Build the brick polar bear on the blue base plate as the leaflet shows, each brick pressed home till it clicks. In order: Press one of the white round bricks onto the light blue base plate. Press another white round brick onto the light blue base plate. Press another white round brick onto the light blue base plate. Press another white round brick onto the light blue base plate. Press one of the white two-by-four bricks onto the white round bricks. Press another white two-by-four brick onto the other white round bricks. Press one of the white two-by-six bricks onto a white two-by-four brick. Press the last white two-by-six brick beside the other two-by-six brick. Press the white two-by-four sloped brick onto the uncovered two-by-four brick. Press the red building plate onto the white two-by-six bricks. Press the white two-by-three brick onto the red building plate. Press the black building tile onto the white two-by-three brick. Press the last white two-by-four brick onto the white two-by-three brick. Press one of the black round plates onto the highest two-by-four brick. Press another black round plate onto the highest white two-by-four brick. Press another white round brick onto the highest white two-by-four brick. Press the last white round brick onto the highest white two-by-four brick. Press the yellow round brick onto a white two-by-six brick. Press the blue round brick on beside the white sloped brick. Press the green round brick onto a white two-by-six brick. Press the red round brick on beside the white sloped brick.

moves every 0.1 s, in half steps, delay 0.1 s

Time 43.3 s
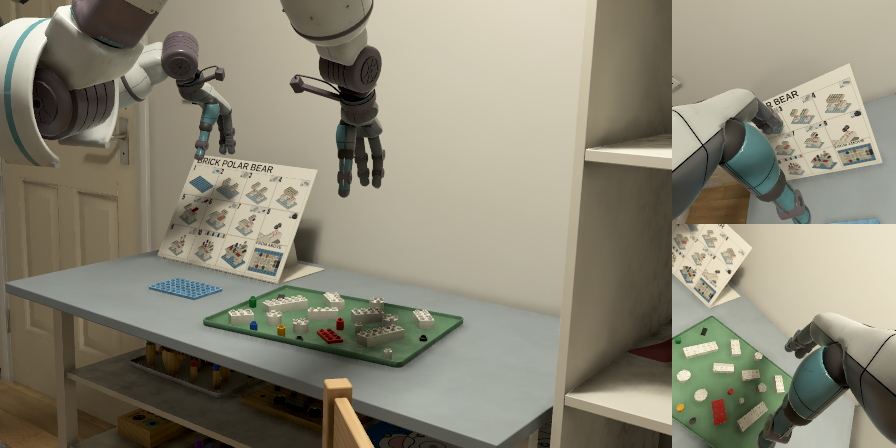C511 R508556657500600499533501594119t521486652i530630654m506630655e465424558 L423556766500600500466500406119t522514652i530370654m506370654e303535742

hold
L497502501
L493508503502502501500
L484518507
L471528513504504500500e467526497
L457538516509508501500e452538494
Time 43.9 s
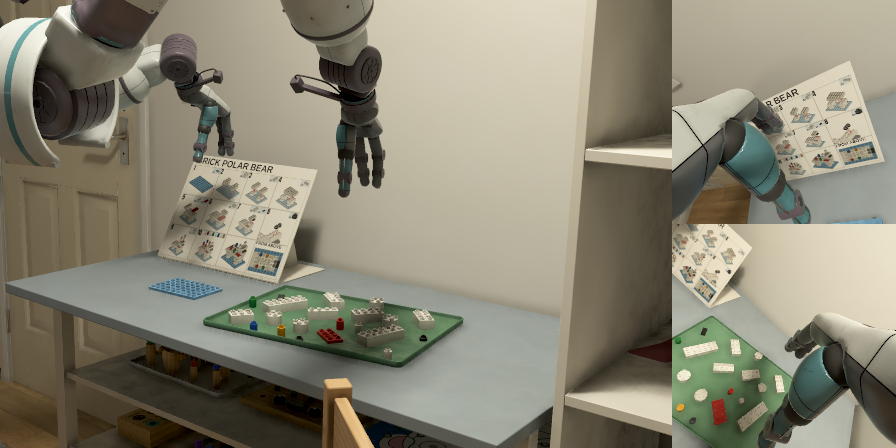C511 R508556657500600499533501594119t521486652i530630654m506630655e466424558 L421558767500600501465501406119t522514652i530370654m506370654e299537742

L449550516511510502500e440544492
L437558516512510503500e428548487
L429560513512512503500e420552482
L422566509513514505500e411554477
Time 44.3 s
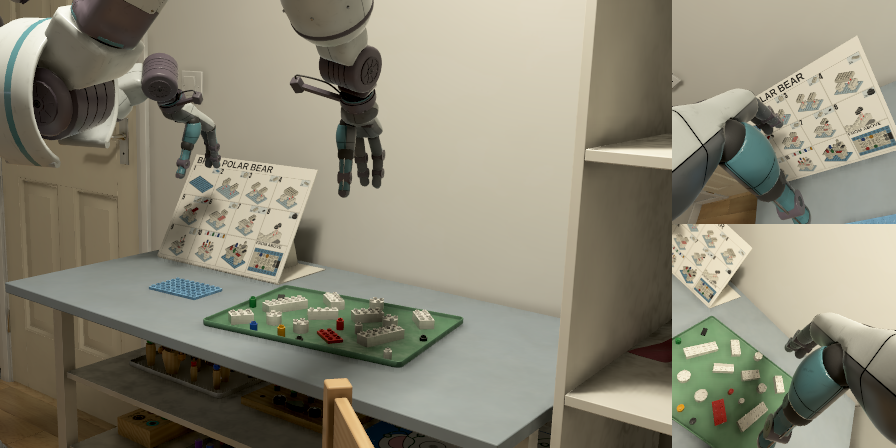C511 R508556657500600499533500594119t521486652i530630654m506630655e466424557 L408569770498599510458509410119t522514652i530370654m506370654e283548739

L418568504516514508500e408552470
L413566497518514509500e402548465
L412562491517516510500e401544459
L413558485517518510500e403538456
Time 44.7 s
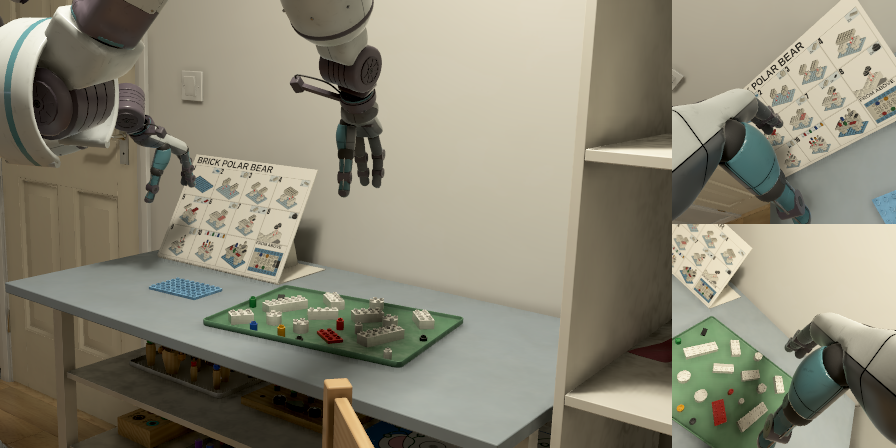C511 R508556657500600499533500594119t521486652i530630654m506630655e466424557 L390583771495597523447517417119t522514652i530370654m506370654e262559731

L416552480517518510500e404530454
L422546474516516512500e411524454
L430536472514514511500e422516455
L438530472513514510500e430510458
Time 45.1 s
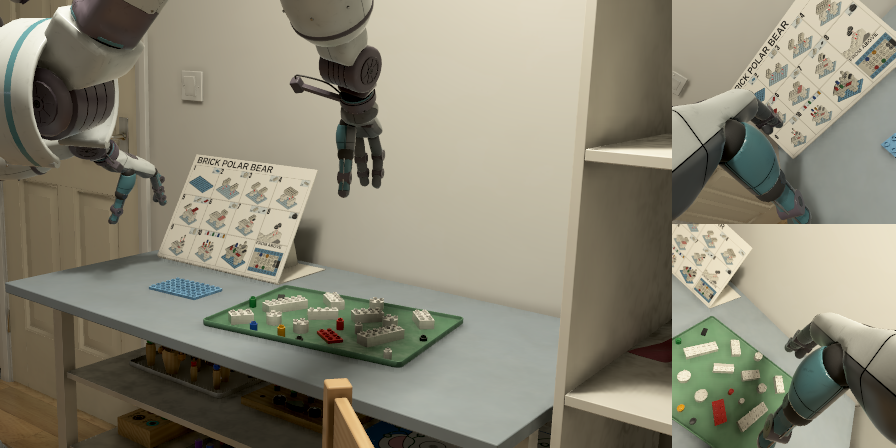C511 R508556657500600500533500594119t521486652i530630654m506630655e466424557 L372594767491593537436523427119t522514652i530370654m506370654e243564721

L447526473511514509500e441508462
L459518475509510508500e453504469
L469512481506508506500e467500478
L479508488504506505500
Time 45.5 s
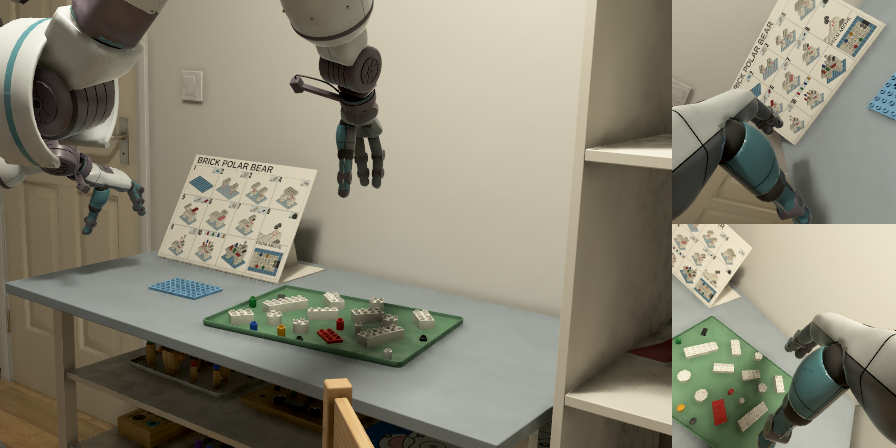C511 R508556657500600500533500594119t521486652i530630654m506630655e466424557 L361598761490589545428525435119t522514652i530370654m506370654e232565714

L491506495
L498502499
hold
L500500500
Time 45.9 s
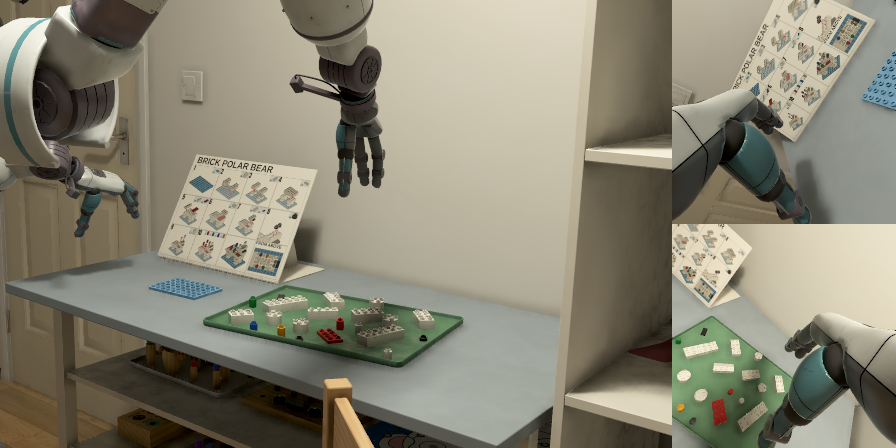C511 R508556657500600499533501594119t521486652i530630654m506630655e465424558 L359599760489588547426524437119t522514652i530370654m506370654e230565713

hold
Rm500499500
Ri498500500m500485501
Ri495500500m500447484
Ri493500499m502430455
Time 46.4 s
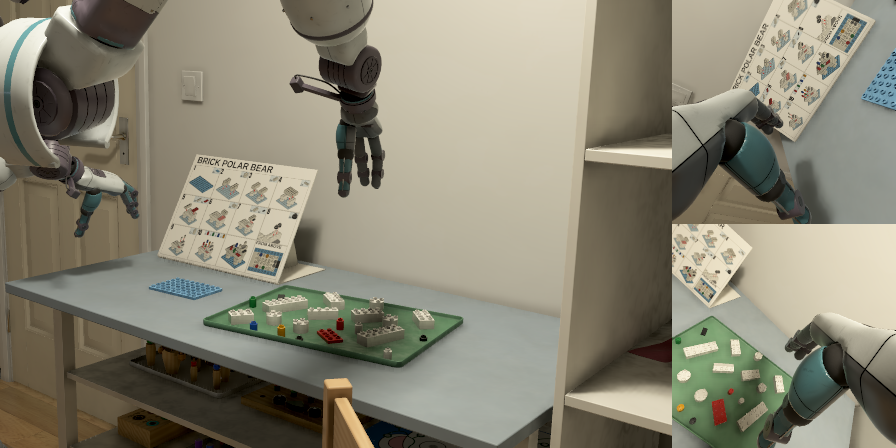C511 R508556657500600499533501594113t521486652i528629654m505609654e465424558 L359599760489588547426524437119t522514652i530370654m506370654e230565713

Ri494500499m503445446
Rm502476459
hold
Rm500498492
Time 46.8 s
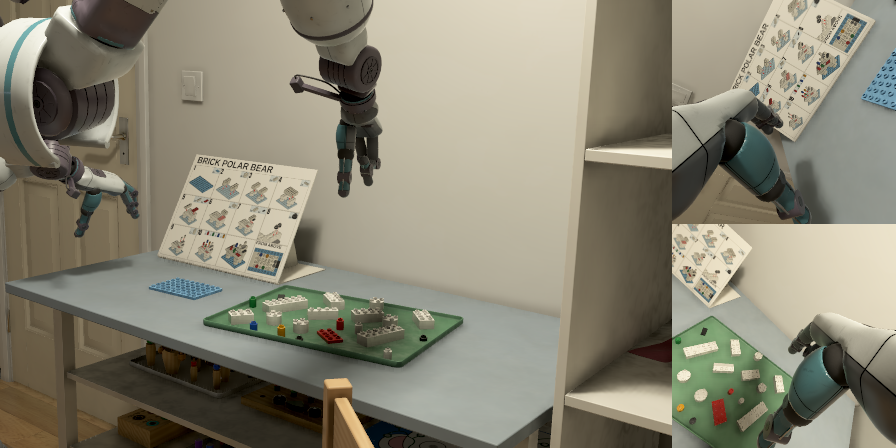C511 R508556657500600499533501594086t521486652i522629653m508555600e465424558 L359599760489588547426524437119t522514652i530370654m506370654e230565713

Rm500500494
hold
hold
hold
hold
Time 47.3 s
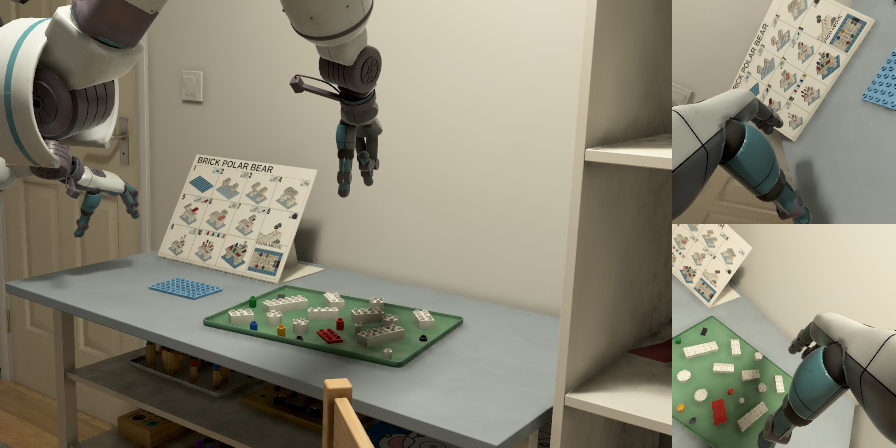C511 R508556657500600499533501594086t521486652i522629653m508555593e465424558 L359599760489588547426524437119t522514652i530370654m506370654e230565713

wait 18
R504500498503500499500
R505500496504500500500
R506502494507500500500
R509504493507502500500
R510504492508502498500
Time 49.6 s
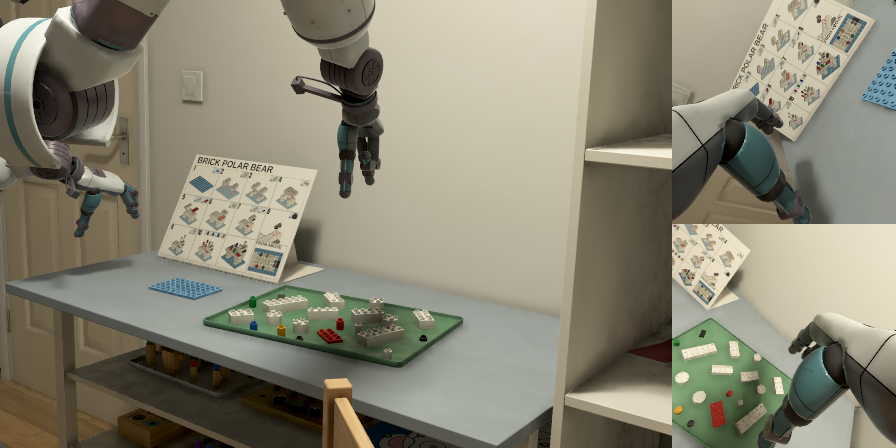C511 R509557656500600503534497594086t521486652i522629653m508555593e467427552 L359599760489588547426524437119t522514652i530370654m506370654e230565713

R511504493511502497500
R512506491513502498500
R512510491513502498500
R513512489513502498500
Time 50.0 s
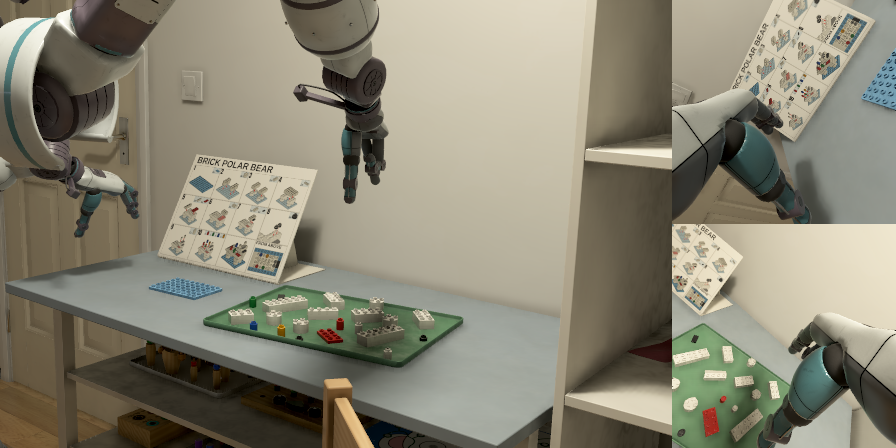C511 R511558655502599512535488593086t521486652i522629653m508555593e470434544 L359599760489588546426524437119t522514652i530370654m506370654e230565713

R514516492514504497500
R514518492514504497500e518544459
R511522493514504497500e519554453
R512524496512506496500e520560456
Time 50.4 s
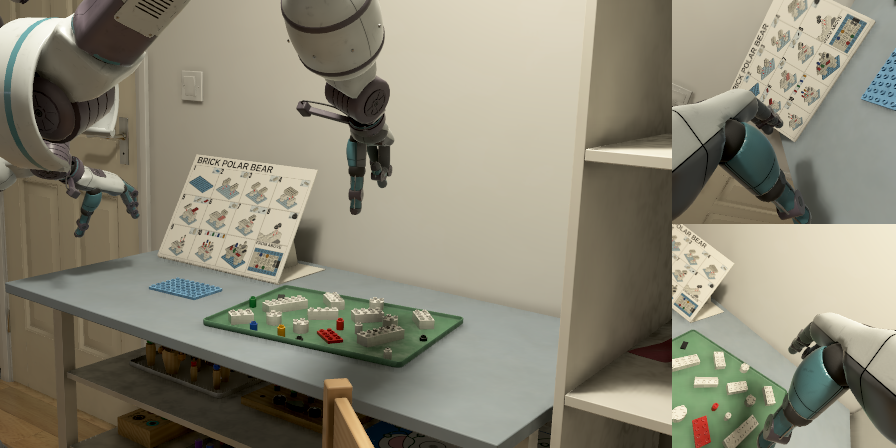C511 R514561654504597522537478590086t521486652i522629653m508555593e473444534 L359599760489588546426524437119t522514652i530370654m506370654e230564713

R509530496510506495500e522562460
R507534500510504495500e523566462
R503538502509504496500e523570465
R499542506507504497500e524572472
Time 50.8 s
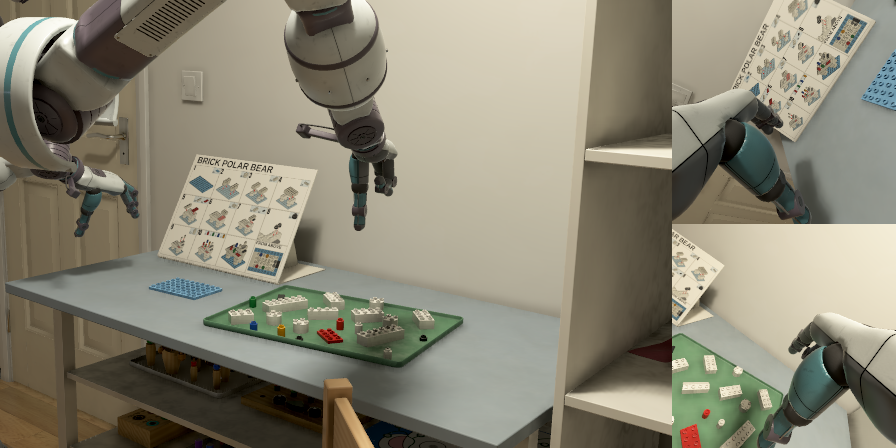C511 R516568653508595530539469587086t521486652i522629653m508555593e478459525 L359599760489588546426524437119t522514652i530370654m506370654e230565713

R497542510505504496500e525572478
R492546514502502497500e526574483
R488546516500500496500e527572490
R482548517e526572495
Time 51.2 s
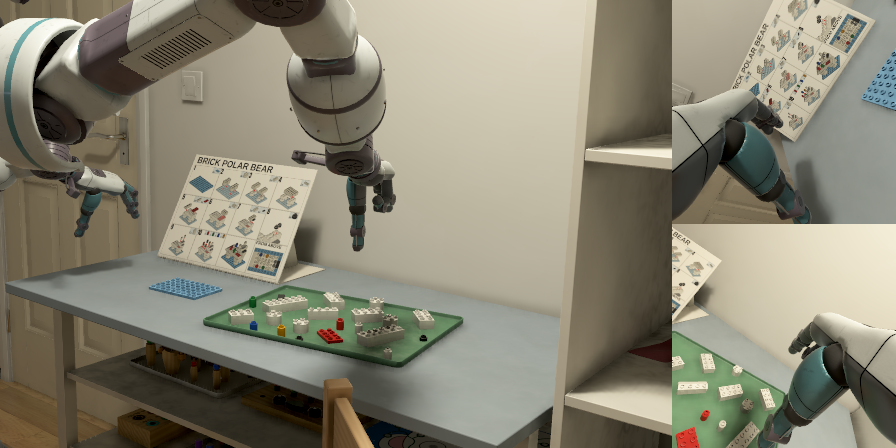C511 R515578656511594533540466585086t521486652i522629653m508555593e484475522 L359599760489588546426524437119t522514652i530370654m506370654e230565713

R478548522498500496500e527570498
R474548524495498497500e526568507
R473546526494496499500e525564513
R470544526494494499500e524560514
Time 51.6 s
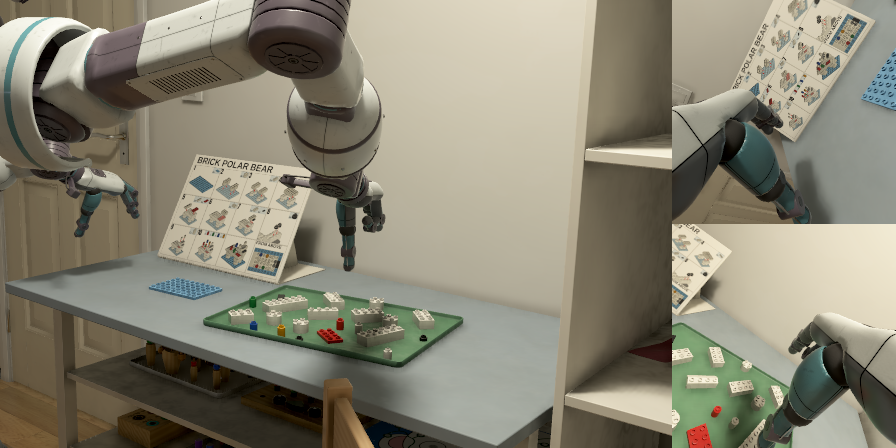C511 R510588660512594531538467586086t521486652i522629653m508555593e490490522 L359599760489588546426524437119t522514652i530370654m506370654e230565713

R466540526492492498500e524554519
R463538527490492497500e524550522
R464536525490492497500e522546525
R464532525490490497500e521540524
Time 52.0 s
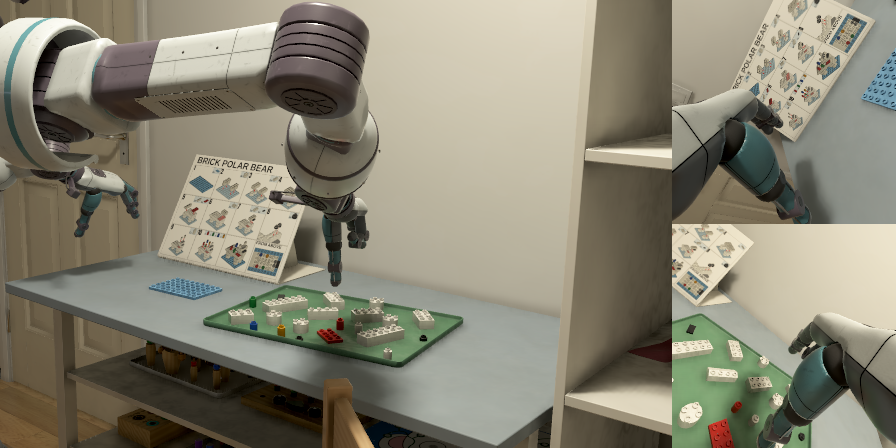C511 R503597666513596525533472590086t521486652i522629653m508555593e495502527 L359599760489588547426524437119t522514652i530370654m506370654e230565713

R463528522489490498500e519534523
R464524521491490499500e517528522
R468522518492490498500e515524521
R472518516492490498500e513522524
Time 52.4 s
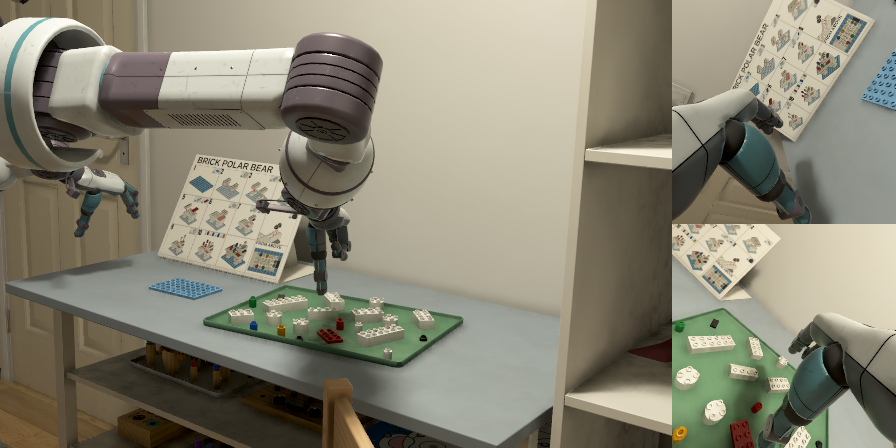C511 R495604671512597520525478594086t521486652i522629653m508555593e499509533 L359599760489588547426524437119t522514652i530370654m506370654e230565713

R476516513492490498500e511522521
R479512511494492499500e509518517
R483510509496494500500
R486506508497494498500
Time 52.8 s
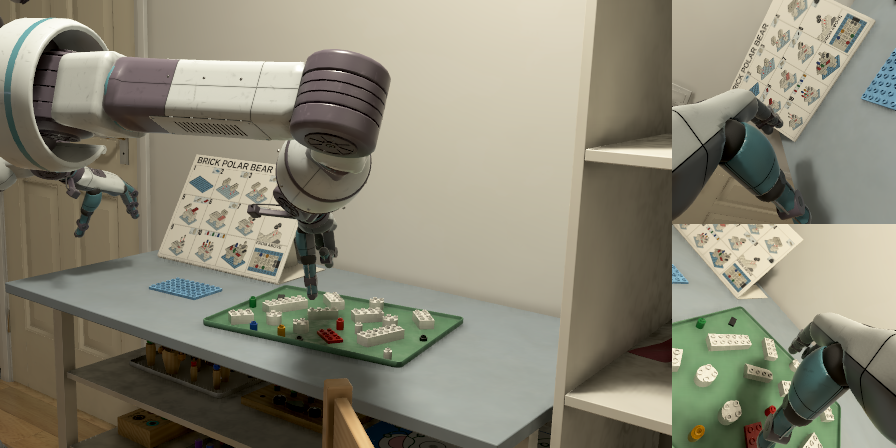C511 R490607673513598515519482597086t521486652i522629653m508555593e501512537 L359599760489588546426524437119t522514652i530370654m506370654e230565713

R490504505497496498500
R495502501
hold
R500500500
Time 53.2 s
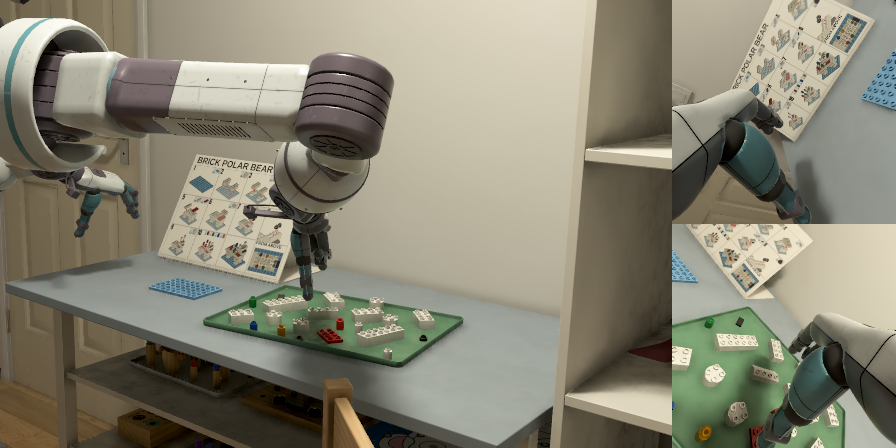C511 R488608674514598514516484597086t521486652i522629653m508555593e502513538 L359599760489588547426524437119t522514652i530370654m506370654e230565713

hold
R500500500500498500500
hold
hold
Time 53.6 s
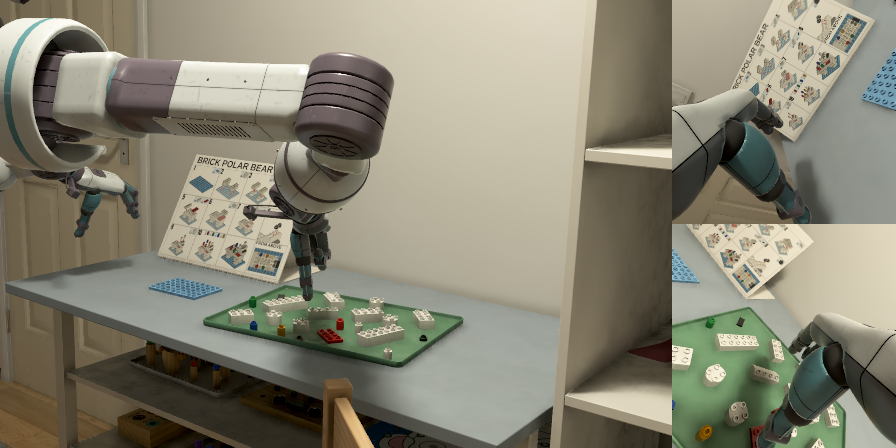C511 R488608674513598514515484598086t521486652i522629653m508555593e502512538 L359599760489588547426524437119t522514652i530370654m506370654e230565713

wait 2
R500494500496490502500t500503501i499489502
R498488499495476504500t500507501i499486502
R498490496494468506500t500510501i500485501
R496496495491466507500t500511500i500488500
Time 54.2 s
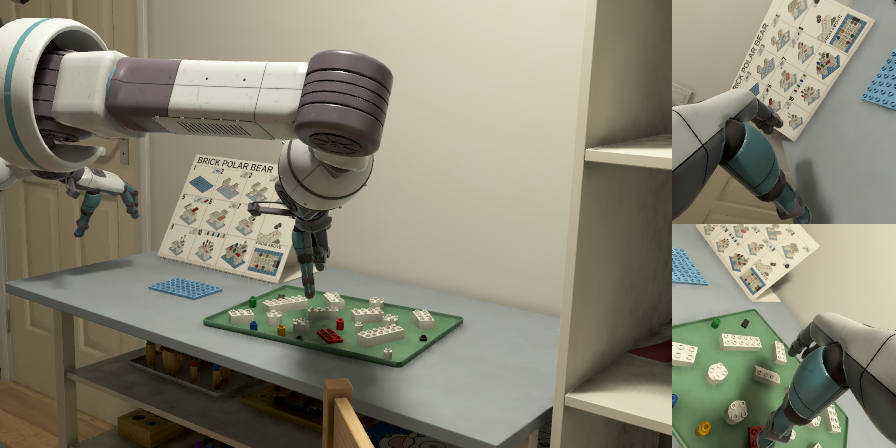C511 R488606673510599513504487599075t522491653i521618654m508555593e501510537 L359599760489588547426524437119t522514652i530370654m506370654e230565713

R493500496491464507500t500510500i500489500
R492504498491462507500t500510500i500489500
R490508497490462505500t500511500i500489500
R490514497490460505500t500511500i500489500
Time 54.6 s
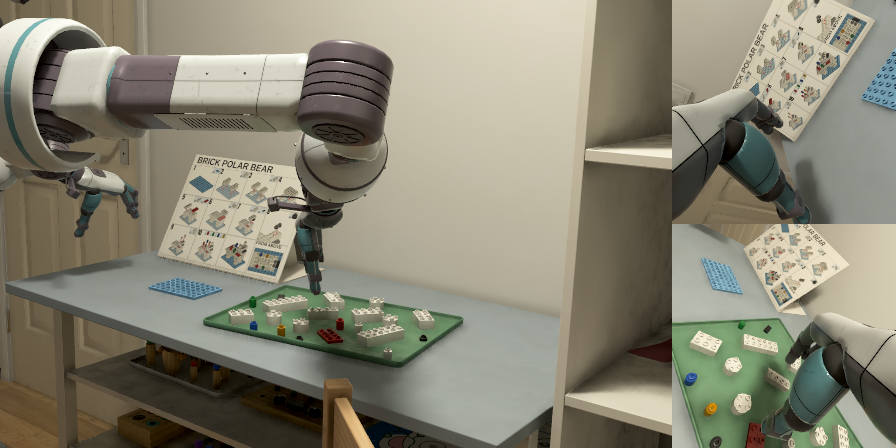C511 R486607672504600508477493597055t522504653i521603654m508555593e503509541 L359599760489588547426524437119t522514652i530370654m506370654e230565713

R490528497491462504500t500511500i501489500
R492544498491464504500t500511500i500495500
R496546500492474502500t500511500i500496500
R499540502495486501500t500510500i500497500
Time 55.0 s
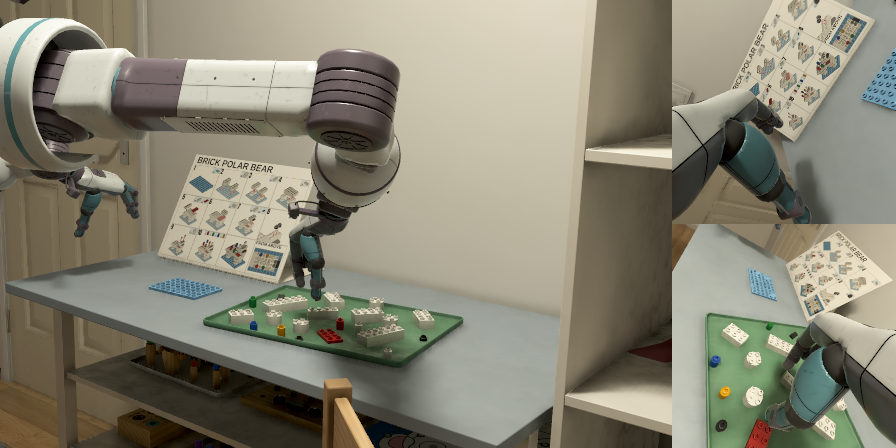C511 R484614671500600502452498588036t522517653i522593654m508554592e506513548 L359599760489588547426524437119t522514652i530370654m506370654e230565713

R500524500497494501500t500503500i501493500
Rt500498500i499500500
Rt499500500i499500500
Rt500503500i500498500
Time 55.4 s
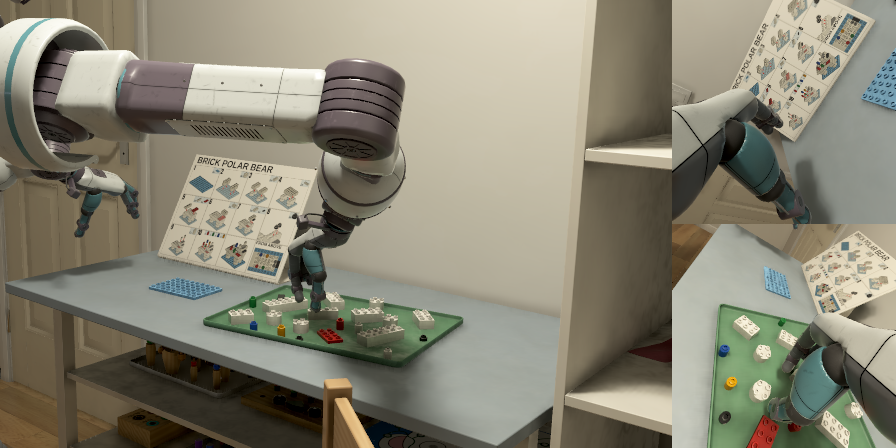C511 R484618671499600500448500585030t522522653i522590655m508554592e506514550 L359599760489588547426524437119t522514652i530370654m506370654e230565713

Rt501514498i502486498m501500498
Rt500502500i500501500m500500501
Rt500499500i500504500m500500501
Ri499508501
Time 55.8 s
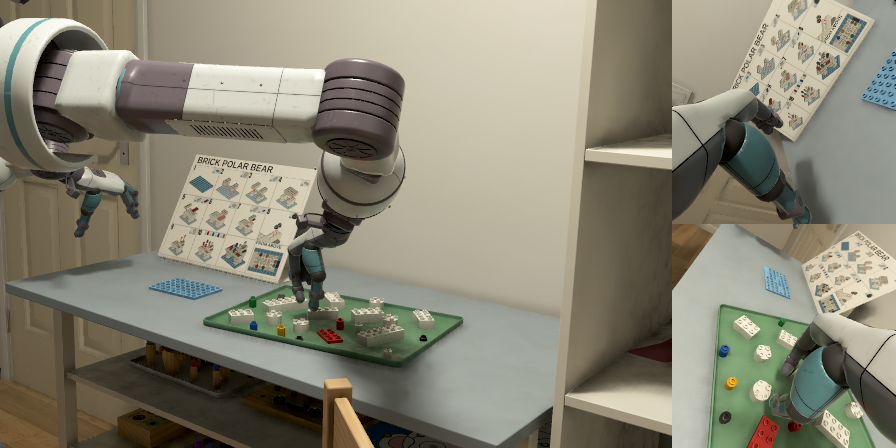C511 R484618671499600500448500586020t522529653i523585654m508554592e506514550 L359599760489588547426524437119t522514652i530370654m506370654e230565713

hold
hold
R498502496
R493506489
